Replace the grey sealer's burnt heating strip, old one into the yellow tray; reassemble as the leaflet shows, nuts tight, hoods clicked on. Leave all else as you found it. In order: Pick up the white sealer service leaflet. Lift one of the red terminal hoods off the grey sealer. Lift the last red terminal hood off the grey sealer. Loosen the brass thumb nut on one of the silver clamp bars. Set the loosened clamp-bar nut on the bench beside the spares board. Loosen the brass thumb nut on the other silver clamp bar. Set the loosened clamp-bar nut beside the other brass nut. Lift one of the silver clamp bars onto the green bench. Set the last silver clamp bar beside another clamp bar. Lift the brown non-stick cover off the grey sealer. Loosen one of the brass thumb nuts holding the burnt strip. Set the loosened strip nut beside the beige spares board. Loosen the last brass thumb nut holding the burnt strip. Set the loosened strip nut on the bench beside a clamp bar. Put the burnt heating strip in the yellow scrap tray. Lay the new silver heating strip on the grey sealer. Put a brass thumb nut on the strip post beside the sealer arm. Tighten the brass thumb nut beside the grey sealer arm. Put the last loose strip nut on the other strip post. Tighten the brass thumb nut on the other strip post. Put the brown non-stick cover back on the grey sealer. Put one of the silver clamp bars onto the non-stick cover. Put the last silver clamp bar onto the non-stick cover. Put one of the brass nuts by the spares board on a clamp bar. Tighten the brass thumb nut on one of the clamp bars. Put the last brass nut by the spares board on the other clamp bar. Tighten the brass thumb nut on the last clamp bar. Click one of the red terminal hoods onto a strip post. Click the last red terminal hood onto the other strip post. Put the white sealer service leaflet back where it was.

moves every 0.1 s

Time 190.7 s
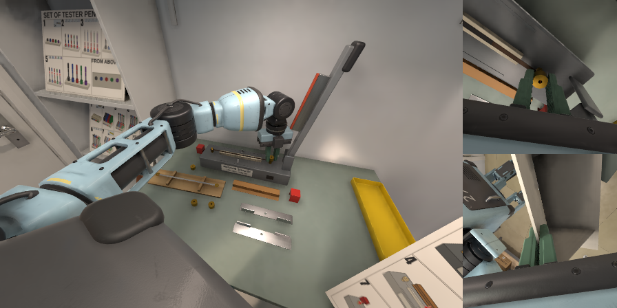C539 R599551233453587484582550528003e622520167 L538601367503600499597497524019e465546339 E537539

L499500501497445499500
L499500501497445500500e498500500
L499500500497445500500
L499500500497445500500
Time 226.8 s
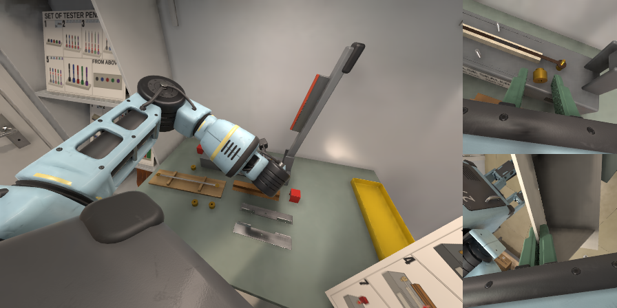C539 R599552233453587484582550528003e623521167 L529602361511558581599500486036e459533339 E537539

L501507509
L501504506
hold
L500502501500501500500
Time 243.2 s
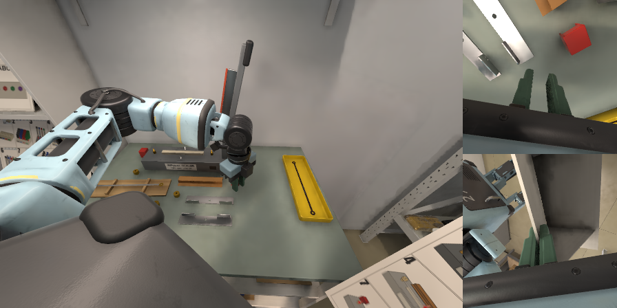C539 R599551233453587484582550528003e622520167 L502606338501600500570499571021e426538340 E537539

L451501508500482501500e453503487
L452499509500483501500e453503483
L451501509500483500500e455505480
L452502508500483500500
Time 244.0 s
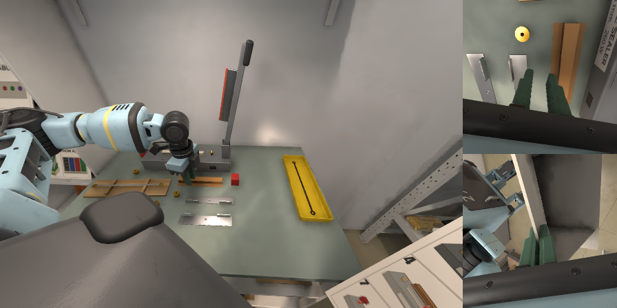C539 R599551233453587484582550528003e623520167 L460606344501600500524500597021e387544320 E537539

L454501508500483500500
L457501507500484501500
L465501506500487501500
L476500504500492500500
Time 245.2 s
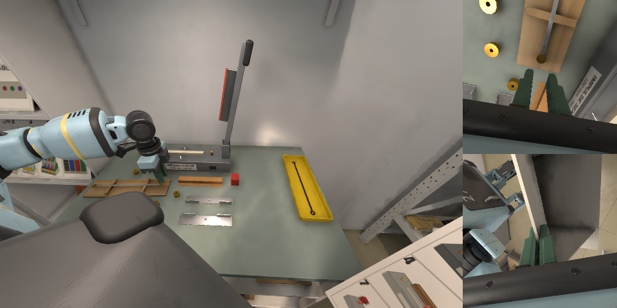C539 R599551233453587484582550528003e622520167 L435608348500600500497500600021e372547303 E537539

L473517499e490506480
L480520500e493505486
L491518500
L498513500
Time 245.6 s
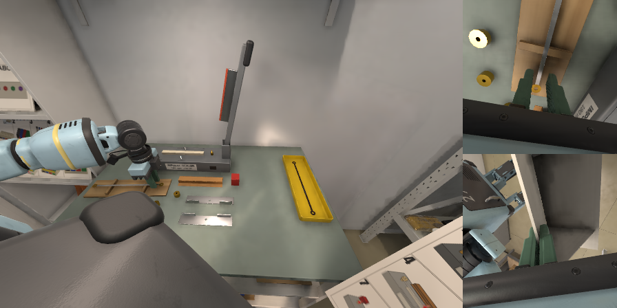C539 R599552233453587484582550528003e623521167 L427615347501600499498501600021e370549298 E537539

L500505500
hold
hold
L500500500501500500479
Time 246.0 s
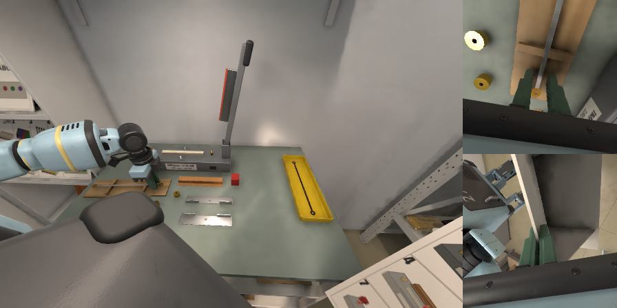C539 R599552233453587484582550528003e623521167 L427617347500600500498500600021e370549298 E537539

hold
hold
hold
hold
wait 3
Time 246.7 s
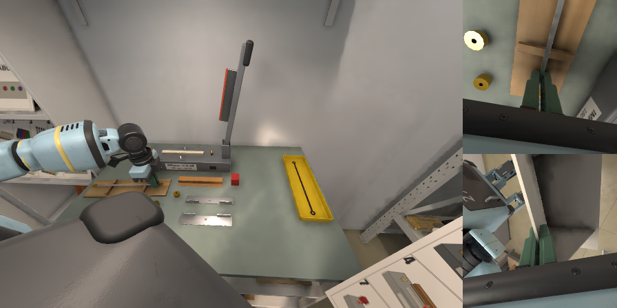C539 R599552233453587484582550528003e623521167 L427617347500600500498500600005e369549298 E537539

L500494500
L502488500
L512487501
L523489503
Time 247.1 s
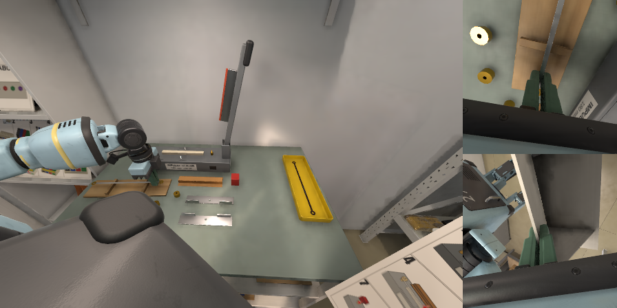C539 R599551233453587484582550528003e623521167 L429613347501600500498500600005e370549299 E537539

L535490505
L543491506499500500500
L548492506
L549493506
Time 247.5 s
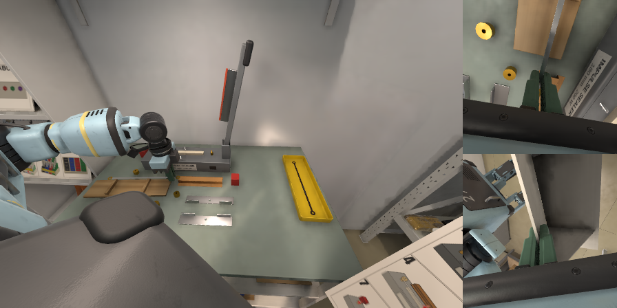C539 R599552233453587484582550528003e623521167 L447609350500600500498500600005e380546313 E537539

L550493506
L549494506e536489532
L545496506
L541496506
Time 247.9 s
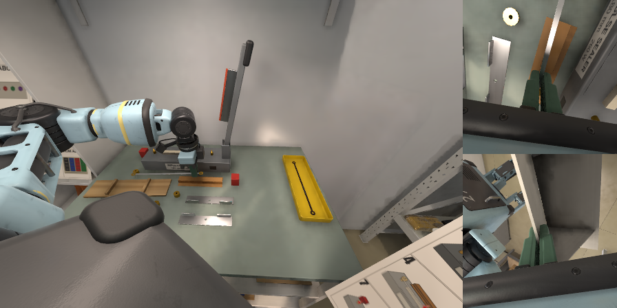C539 R599552233453587484582550528003e623521167 L467607353500600500498500600005e396542327 E537539

L532498504
L522498502
L511499501
hold
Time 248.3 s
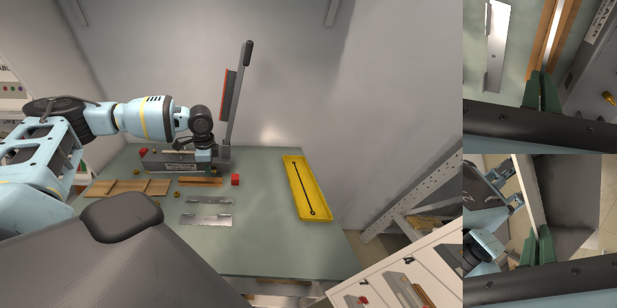C539 R599552233453587484582550528003e623521167 L478606354500600500498500600005e404540332 E537539

hold
hold
B499502505
B497508518
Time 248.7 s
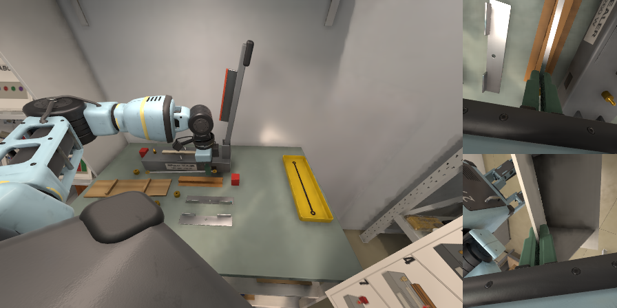C539 R599552233453587484582550528003e622521167 L478606354500600500498500600005e404540332 E537539

B493516536
B490522551
B489526558
B489526558
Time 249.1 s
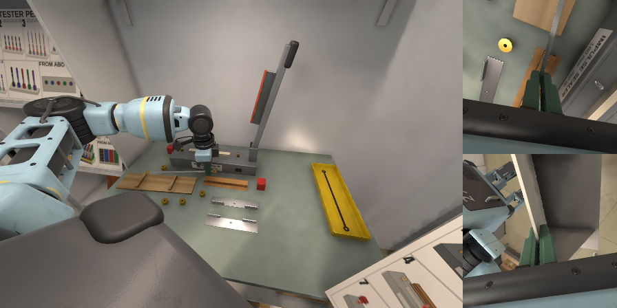C539 R599552233453587484582550528003e623521167 L478606354500600500498500600005e405540332 E537539

B490521549
B493514534
B497506516
hold
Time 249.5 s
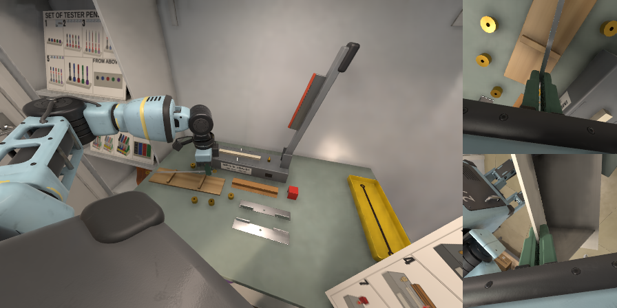C539 R599551233453587484582550528003e623521167 L478606354501600500499500600005e405540332 E537539

hold
hold
hold
hold
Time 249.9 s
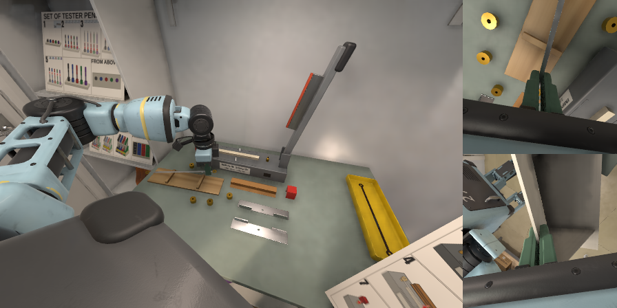C539 R599552233453587484582550528003e623521167 L478606354500600500498500600005e404540332 E537539

hold
hold
L510499501500501500500
L521497503500503500500
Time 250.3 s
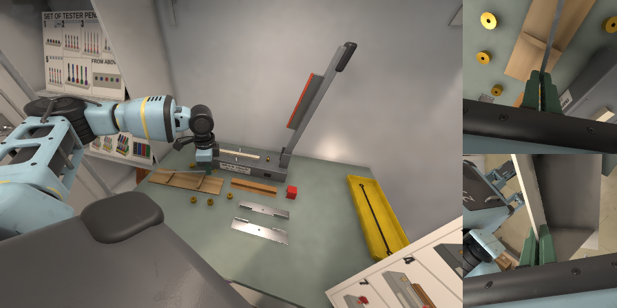C539 R599552233453587484582550528003e623521167 L479606354500600500499500600005e406540333 E537539

L534495505500506500500
L543493506500508500500
L547491505500508500500
L549490506501509500500
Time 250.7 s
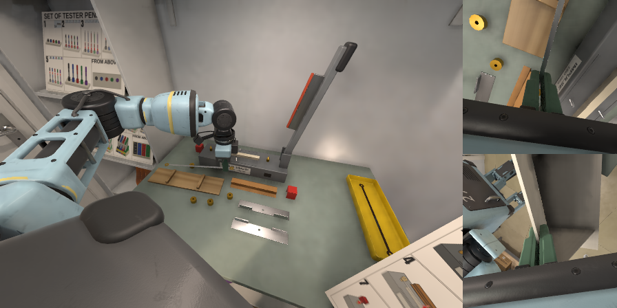C539 R599552233453587484582550528003e623521167 L496603357500600500509500600005e422539339 E537539

L549491506501509500500e549492508
L549491506500509499500
L547491506500508499500
L541493505500508500500
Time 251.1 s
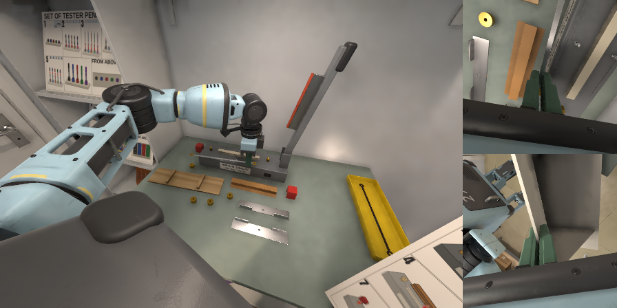C539 R599552233453587484582550528003e623521167 L517599360500600500523500597005e443536341 E537539

L531495504501506500500
L522497503501504499500
L511499502
L503500501
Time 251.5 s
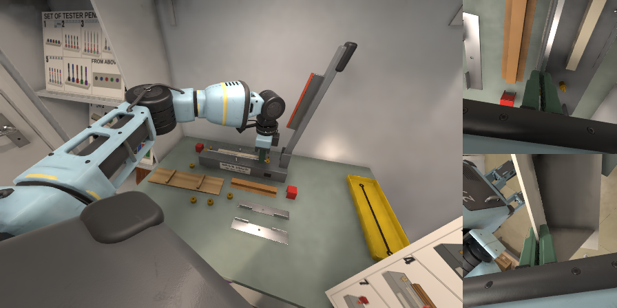C539 R599552233453587484582550528003e623521167 L528598361500600500529500596005e453537341 E537539

L500500500500500500500
hold
L501500501
L502499509
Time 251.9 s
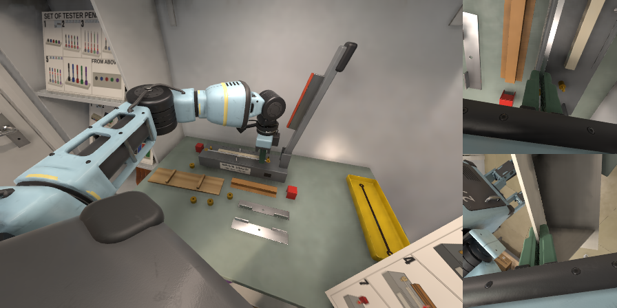C539 R599552233453587484582550528003e623521167 L528598362500600500529500596005e454537341 E537539

L505499517
L507501522
L507504523e517501497
L504506517
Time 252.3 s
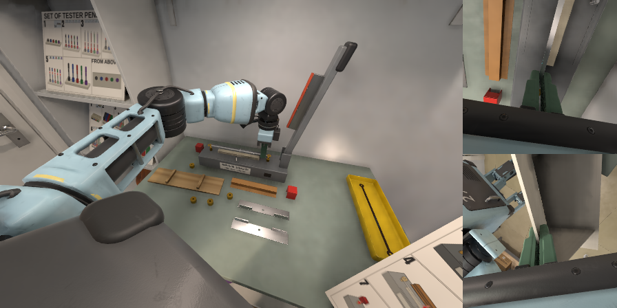C539 R599552233453587484582550528003e623520167 L531599371500600500529500596005e460537340 E537539

L503506509
L501505503
L500502501
hold
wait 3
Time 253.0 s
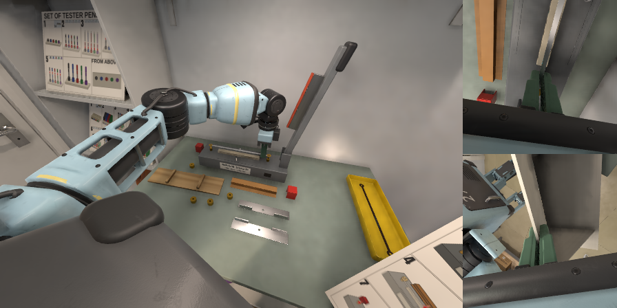C539 R599551233453587484582550528003e623521167 L531600372500600500529500596005e462538339 E537539

hold
L501499499
hold
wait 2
L499500501500501500500
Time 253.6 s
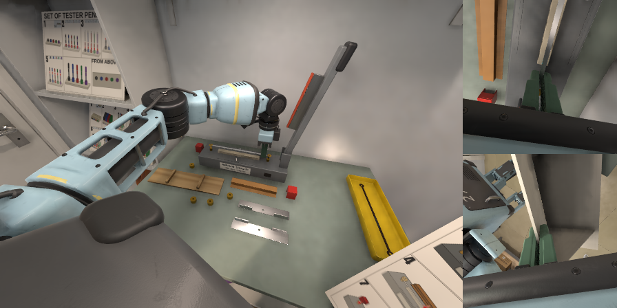C539 R599551233453587484582550528003e623521167 L531600372500600500529500596005e462538339 E537539

L498501501
L498504501
L500506500
L500507500
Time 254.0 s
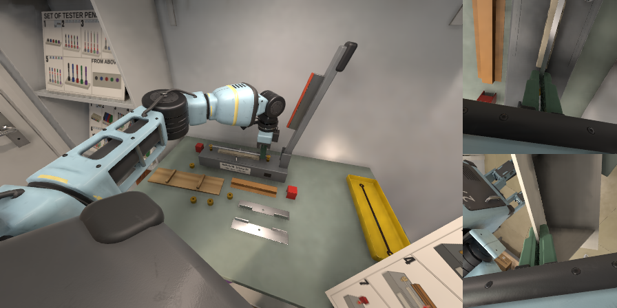C539 R599551233453587484582550528003e623521167 L531602372500600500530500595005e461539340 E537539

L500507500
L500507500
L500506500
hold
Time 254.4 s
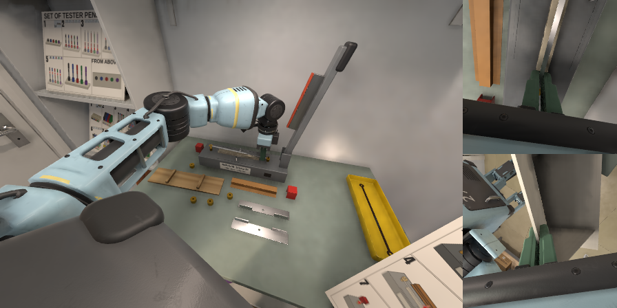C539 R599551233453587484582550528003e623521167 L531604373499600500530500595005e462540340 E537539

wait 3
L501501500
L501501500499499499500
hold
L500501500500499499500
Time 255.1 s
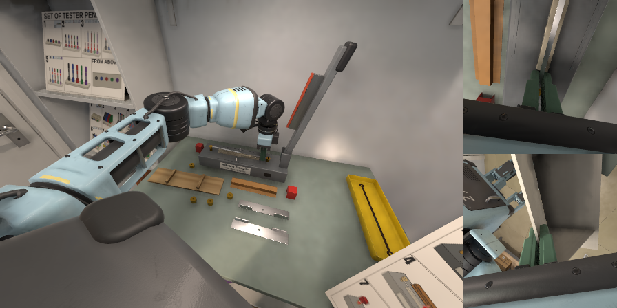C539 R599552233453587484582550528003e623521167 L531604372501600499529500596005e462541340 E537539

hold
L499501500500499500500
hold
L500501500500499500500
hold
L500501499500499500500
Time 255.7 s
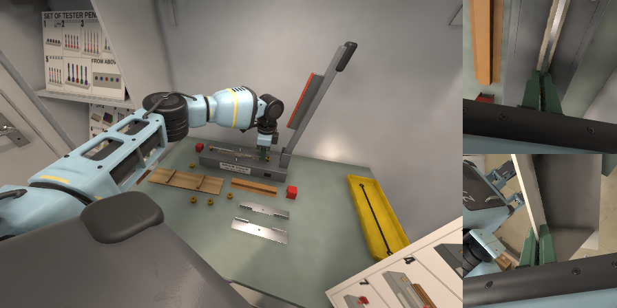C539 R599551233453587484582550528003e623521167 L531604373501600500528500596005e461541340 E537539

L500501499500498499500
hold
L500501499499499500500
L500501500499500500500
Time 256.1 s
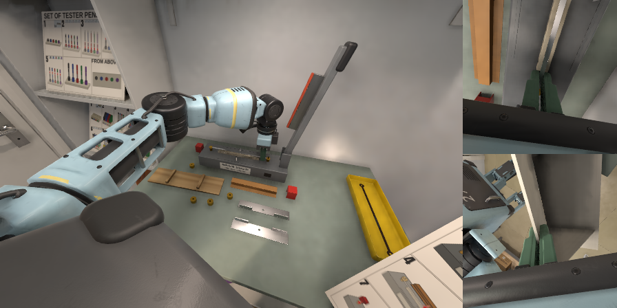C539 R599551233453587484582550528003e623521167 L531604372502600500528500596005e461541340 E537539

L500501500499501499500
L500501500500501499500
L500501500500501499500
L500501500499501498500
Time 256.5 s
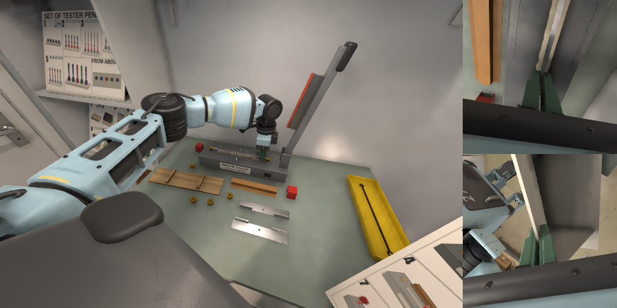C539 R599551233453587484582550528003e623521167 L531604372503600499529500596005e460541340 E537539

L500501500499500498500
L500501500500500498500
hold
hold
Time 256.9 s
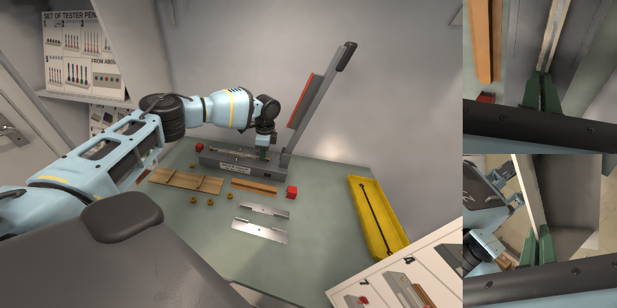C539 R599551233453587484582550528003e623521167 L531604372506600499530500596005e459541340 E537539

L500501500499500500513
hold
L500500500500500500500
hold
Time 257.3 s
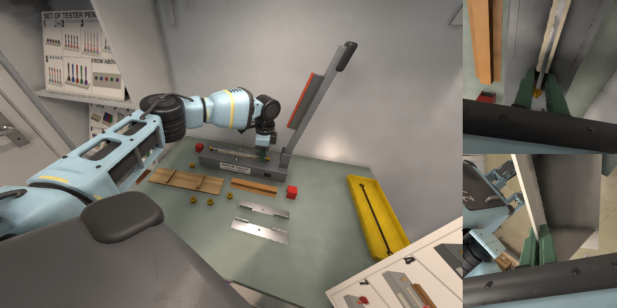C539 R599551233453587484582550528003e623520167 L531605372505600498530500596018e459542340 E537539

L500498500
L500492500
L498486498
L491485491
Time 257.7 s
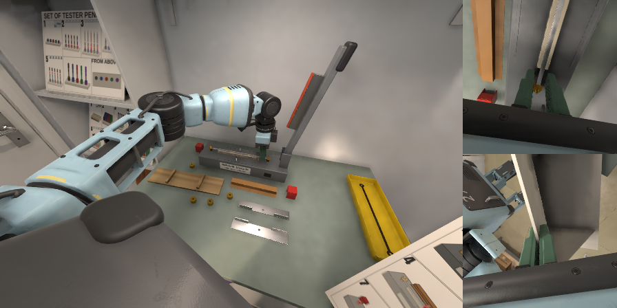C539 R599551233453587484582550528003e623520167 L531601372505600498530500596018e458540340 E537539

L484488483e476490503
L476495475e467491503
L470502468500500501500e461495502
L468508465e462501501
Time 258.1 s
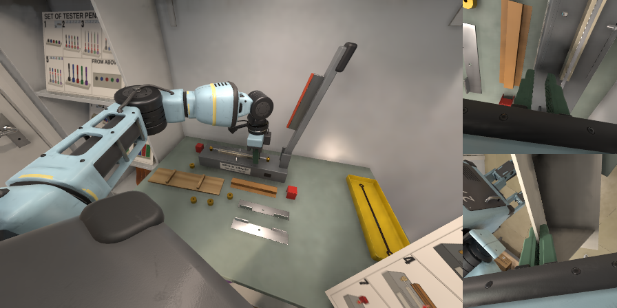C539 R599552233453587484582550528003e623521167 L521599362505600499529500596018e444537342 E537539

L468511465499500501515e463503499
L467514465e463502497
L467515465
L470514468
